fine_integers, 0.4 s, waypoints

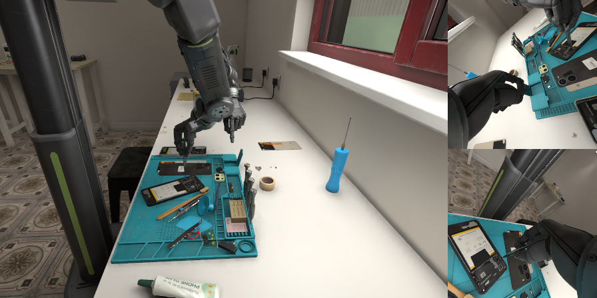R 256 -233 850, -4 6 -100, -59 81 7, 2, tips 13 31 105, 20 46 105, 5 47 106, -8 34 52, -18 34 47. L 421 -120 842, -6 0 -100, -13 99 1, 0, tips 28 -65 79, 24 -89 104, 5 -33 54, -8 -32 49, -18 -31 46. Base. Camera 189 -866 1180, 25 86 -45, 96 -26 2
25643,-23293,85009,9650,-29726,-1091,213,1252,3142,10481,2005,4565,10534,500,4664,10566,-786,3384,5209,-1815,3363,4685,42078,-11955,84207,1943,-30795,-104,0,2769,-6517,7911,2361,-8915,10421,463,-3338,5369,-790,-3174,4938,-1823,-3130,4621,0,0,0

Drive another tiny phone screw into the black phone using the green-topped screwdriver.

25412,-23506,84935,1479,-31385,-1145,0,1256,3642,10344,1955,4371,10470,495,4397,10461,-792,3387,5200,-1800,3366,4677,42087,-11950,84198,1948,-30787,-89,0,2774,-6530,7892,2399,-9231,10228,460,-3340,5360,-791,-3177,4930,-1807,-3134,4612,-1,-1,-2
